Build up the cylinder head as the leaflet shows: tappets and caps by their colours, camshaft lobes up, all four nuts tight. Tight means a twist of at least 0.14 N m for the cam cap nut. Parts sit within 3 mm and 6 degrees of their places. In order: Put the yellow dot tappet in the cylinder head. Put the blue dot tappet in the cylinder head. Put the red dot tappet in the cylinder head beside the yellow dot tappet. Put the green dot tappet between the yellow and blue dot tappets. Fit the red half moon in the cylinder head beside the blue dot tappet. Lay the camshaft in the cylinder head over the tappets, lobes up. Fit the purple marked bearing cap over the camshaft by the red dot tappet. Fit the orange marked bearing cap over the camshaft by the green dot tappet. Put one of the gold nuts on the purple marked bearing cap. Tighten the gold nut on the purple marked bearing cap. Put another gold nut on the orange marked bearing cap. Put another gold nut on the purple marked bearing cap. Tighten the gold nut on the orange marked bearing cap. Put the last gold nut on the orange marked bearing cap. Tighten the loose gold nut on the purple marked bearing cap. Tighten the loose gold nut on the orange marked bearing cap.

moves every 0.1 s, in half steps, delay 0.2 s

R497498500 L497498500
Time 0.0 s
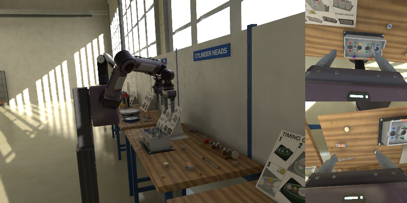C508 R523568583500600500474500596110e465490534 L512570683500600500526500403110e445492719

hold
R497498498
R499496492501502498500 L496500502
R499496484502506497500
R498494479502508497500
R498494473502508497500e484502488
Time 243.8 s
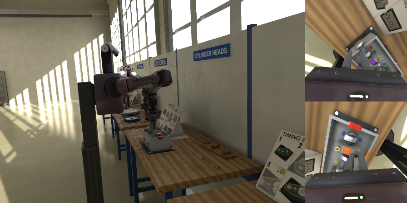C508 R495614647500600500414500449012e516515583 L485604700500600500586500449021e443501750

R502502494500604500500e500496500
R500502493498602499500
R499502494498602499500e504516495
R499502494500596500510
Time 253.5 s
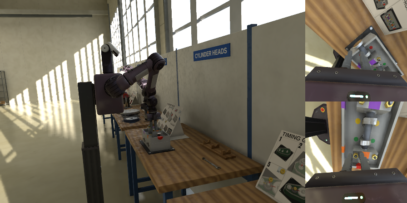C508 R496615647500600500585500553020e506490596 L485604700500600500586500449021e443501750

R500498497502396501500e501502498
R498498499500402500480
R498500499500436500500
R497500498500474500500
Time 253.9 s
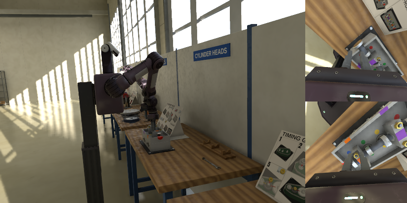C508 R496615647500600500513500599020e504488598 L485604700500600500586500449021e443500750

hold
R500498497500498500500
hold
hold
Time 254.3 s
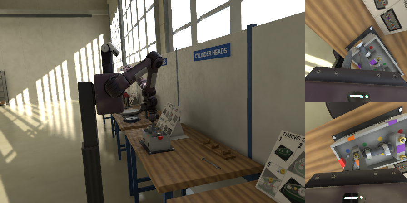C508 R495615647500600500500500600012e503487599 L485604700500600500586500449021e443501750

hold
hold
R500498497500546500500
R500498497500590500500
R500498497500604500500
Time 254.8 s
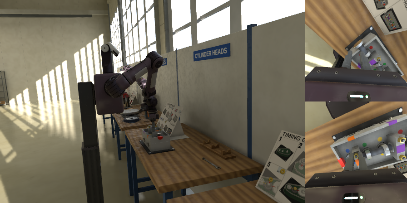C508 R495615647500600500505500600012e504487598 L485604700500600500586500449021e443500750

R500498497500606500500
R500498497501606498500
R500498497501604498500
R500498497500604500500e514526485
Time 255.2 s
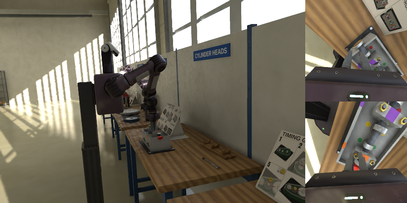C508 R495615647500600500581500558012e509495593 L485604700500600500586500449021e443500750

R500498497500606500500
R500498497501606498500
R500498497501606498500e511526486
R501498498500604500500
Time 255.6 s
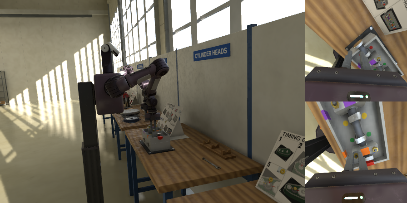C508 R495615647500600500600500492012e511499590 L485604700500600500586500449021e443501750

R501498498500604500500
R501498498501606498500e508526489
R502498497501606498500
R502498497501606498500
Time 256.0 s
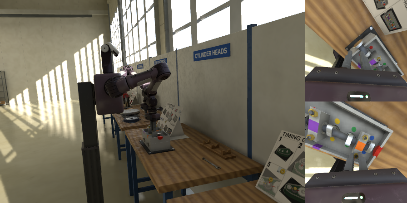C508 R495615647499600500563500422012e514506587 L485604700500600500586500449021e443501750

R502498497498606499500e506522492
R502498497500604500500
R501498496501604498500
R501498496500606497500e505522494
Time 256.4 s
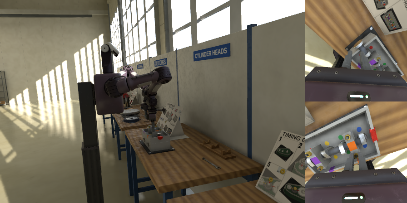C508 R495615647499600500488500401012e516511584 L485604700500600500586500449021e443501750

R501498496498606499500
R501498496500606500500e501520498
R501498496500604500500e500498500
R501498496500604500500e498494506
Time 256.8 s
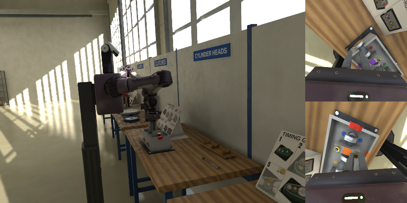C508 R495615647500600500414500449012e517518582 L485604700500600500586500449021e443501750

R501500496498604499500
R501498496500606500500e500498500
R499498494500598500510e499492502
R499498494498560499508
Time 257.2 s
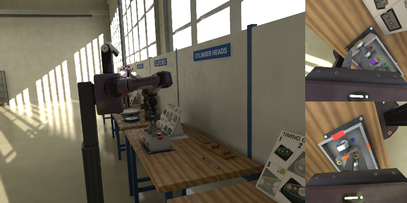C508 R495615647500600500404500527012e517518582 L485604700500600500586500449021e443500750

R499498494498520499500
R498498496500502500500
R497500498500492500500
R497500500500454500500
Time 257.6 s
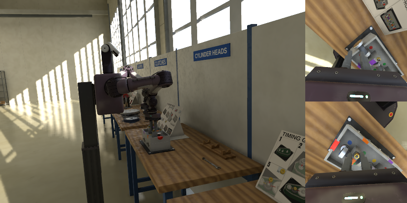C508 R496615646500600500414500552020e517518582 L485604700500600500586500449021e443501750

R497498500500416500500e498482506
R498498499500398500500
R497500498500396500500e496474509
R497500498500396500500
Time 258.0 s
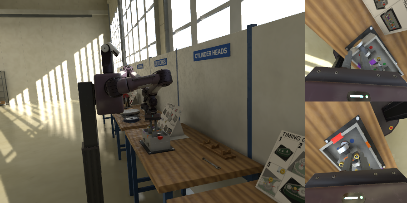C508 R496615647500600500400500501020e516515584 L485604700500600500586500449021e443501750

R500498497500396500500
R500498497500396500500e493472510
R498498499500396500500
R497498498500394500500
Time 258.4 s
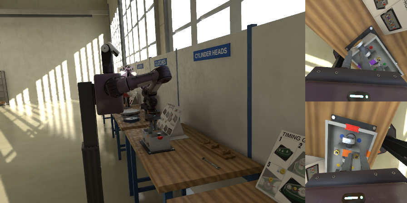C508 R496615647500600500423500436020e515510585 L485604700500600500586500449021e443501750

R498498499500394500500e492474511
R500500497500396500500
R497498498500396500500e490472513
R497498498500396500500
